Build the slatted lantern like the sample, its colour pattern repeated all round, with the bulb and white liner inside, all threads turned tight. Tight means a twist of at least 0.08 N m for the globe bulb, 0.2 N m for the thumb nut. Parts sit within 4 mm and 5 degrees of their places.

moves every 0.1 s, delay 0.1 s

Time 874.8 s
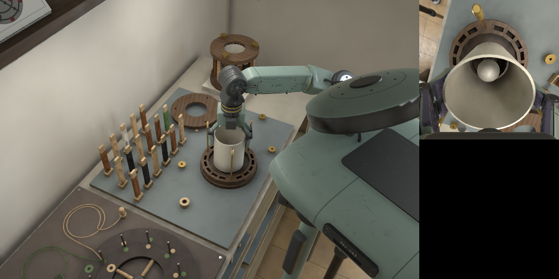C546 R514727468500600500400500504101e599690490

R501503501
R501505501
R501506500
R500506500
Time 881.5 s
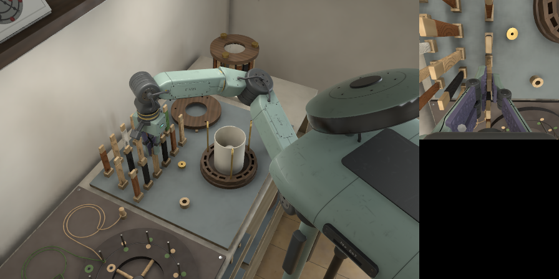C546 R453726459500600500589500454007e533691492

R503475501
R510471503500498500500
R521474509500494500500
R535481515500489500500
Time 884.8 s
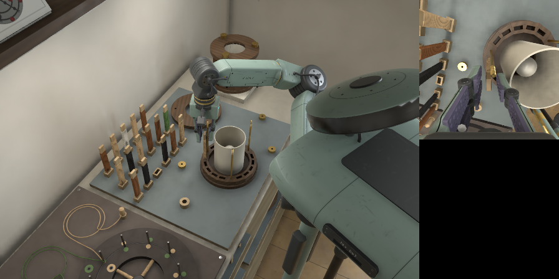C546 R494722471500600500599500486024e576690497

R500498500
R500491500
R500481500
R498473501
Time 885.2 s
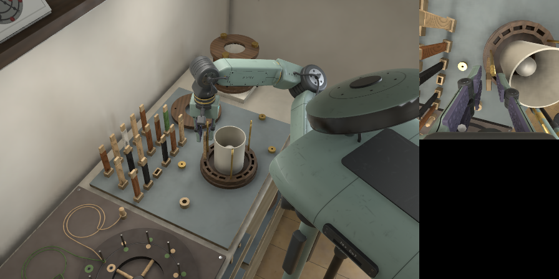C546 R494720471500600500599500486024e576690497

R495469502
R486476506501504500500
R476486511500508500500
R463496518500512500500
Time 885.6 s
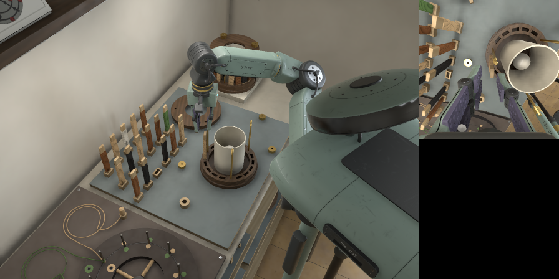C546 R492709472500600500599500484024e572684495

R454504522500516500500
R453511522501517500500
R460517519501515500500
R471518514501512501500
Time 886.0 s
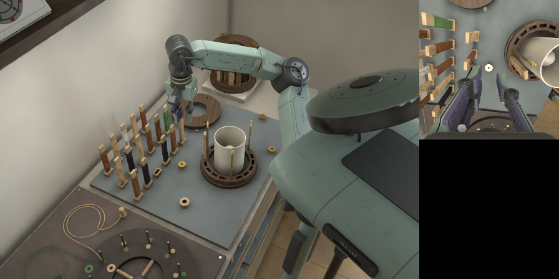C546 R475710480501600500594499465024e558681493

R482516509501508501500
R491509504
R497503502
hold
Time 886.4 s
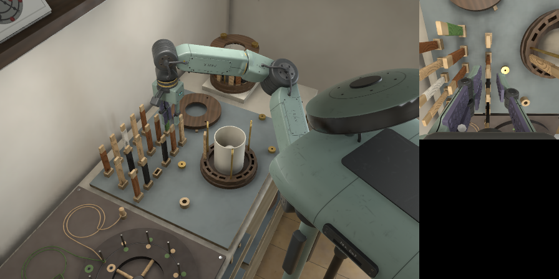C546 R466716484500600500589500454024e552682493

hold
R500510500
R500520500
R501525500
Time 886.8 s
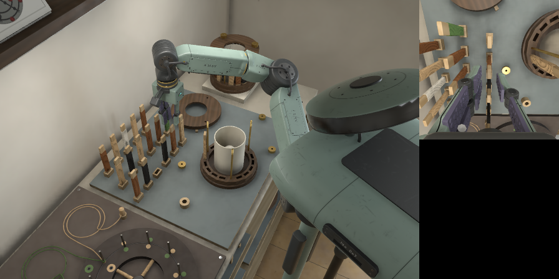C546 R466717484500600501589500454024e552683493

R501522500
R500514500
hold
hold
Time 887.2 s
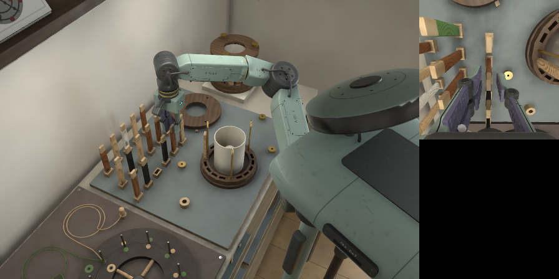C546 R466726484500600501589500454024e553686495

hold
R500500500499501500476
hold
R500500500500500500500
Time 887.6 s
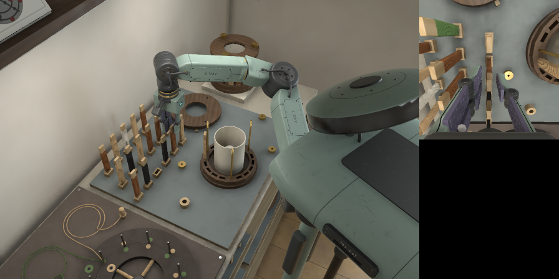C546 R466726484500600500588500453021e553686496

hold
hold
hold
hold
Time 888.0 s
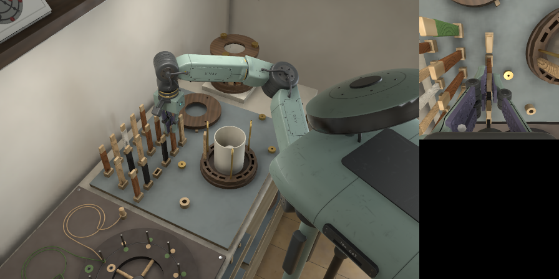C546 R466726484500600500589500454007e553686496

hold
R500494500
R500484500
R503475498500499500500
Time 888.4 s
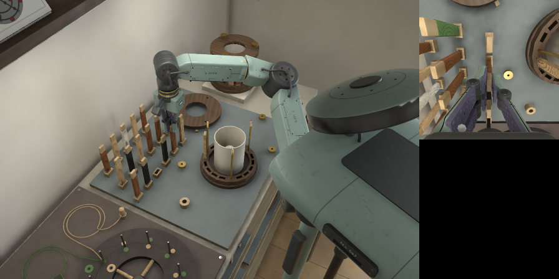C546 R466724484500600500589500454007e553686495

R506471493500496500500
R514473484500487500500
R524480472500475500500
R532486463500465500500
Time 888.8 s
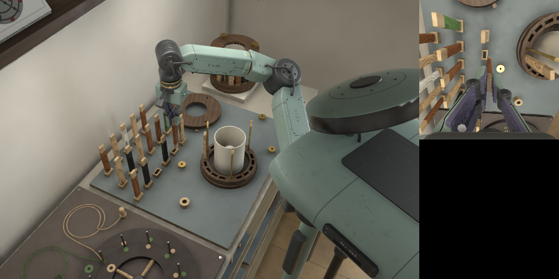C546 R470713480499600500594501465007e554682493

R537488458500459499500
R538490464500464499500e516506504
R536494477499477499500e520506503
R532500489499488499500
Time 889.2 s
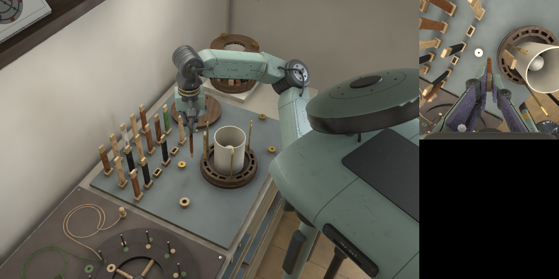C546 R485709465499600501599501514007e561684495

R526507498499495499500e523507502
R516514502e523499498
R507520502e518499498
R502518500e508501499
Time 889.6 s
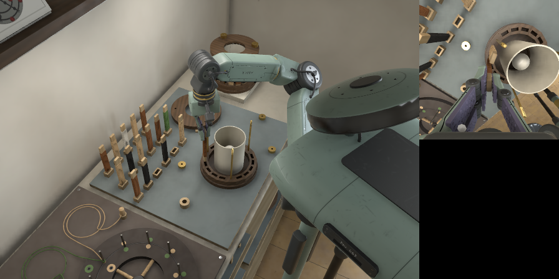C546 R494712464500600500598500521007e571686495

R500510500
hold
hold
hold
R500501500
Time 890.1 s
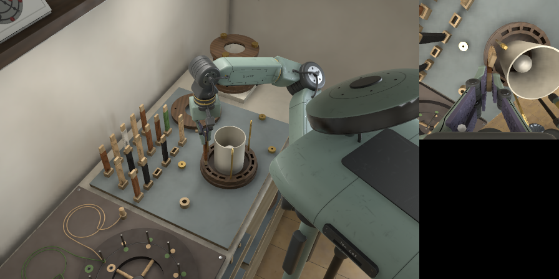C546 R494716464500600500598500521007e573686495

R500503500
R500506500
R500509500
R500512500
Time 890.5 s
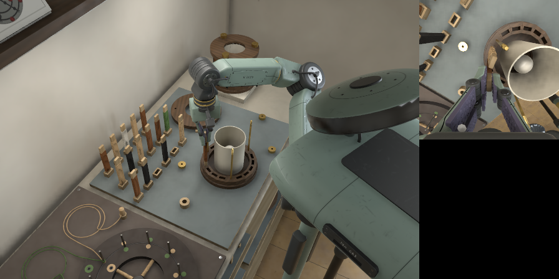C546 R494717464500600500598500521007e573687496

R500514500
R500510500
hold
hold
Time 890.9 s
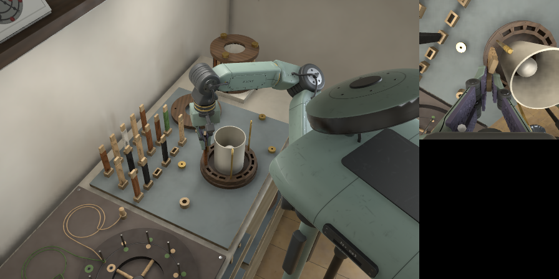C546 R494722464500600500598500521007e574689497

hold
hold
R500500500500500500517
hold
hold
